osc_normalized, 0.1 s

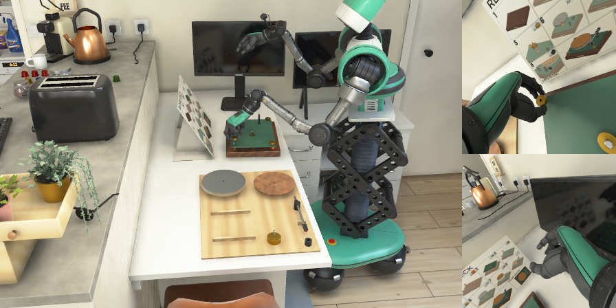R 604 -199 382, 59 50 -64, 65 -76 1, 20, tips 14 23 124, 15 71 126, 7 44 74, -10 40 66, -22 39 59. L 563 174 94, 1 0 -100, -90 -45 -1, 19, tips 15 -30 124, 24 -65 125, 6 -65 125, -10 -43 56, -22 -42 51. Base. Camera 184 1952 1034, 19 -85 -49, -98 -21 -2

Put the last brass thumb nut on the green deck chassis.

[0.000, 0.000, 0.000, 0.000, 0.000, 0.000, 0.59, 0.000, 0.000, 0.000, 0.000, 0.000, 0.000, 0.000, 0.000, 0.000, 0.000, 0.000, 0.000, 0.000, 0.000, 0.000, 0.003, 0.006, -0.011, 0.000, 0.000, 0.000, 0.90, 0.000, 0.000, 0.000, 0.000, 0.000, 0.000, 0.000, 0.000, 0.000, 0.000, 0.000, 0.000, 0.000, 0.000, 0.000, 0.000, 0.000, 0.000]
